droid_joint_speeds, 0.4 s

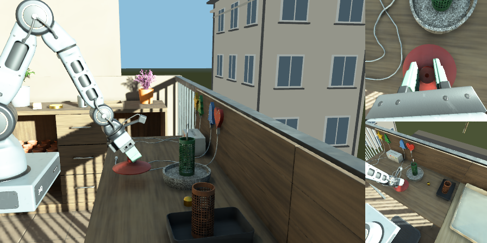R joints -16 18 138 -1 -10 1, 452 113 104, 53 16 -83, 28 -96 0, 31. Torso joints 482. Camera 474 -942 456, 14 97 -22, 99 -14 1

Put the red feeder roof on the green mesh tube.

[0.05, -0.40, -0.36, 0.05, 0.77, -0.04, 1.00, 0.000]
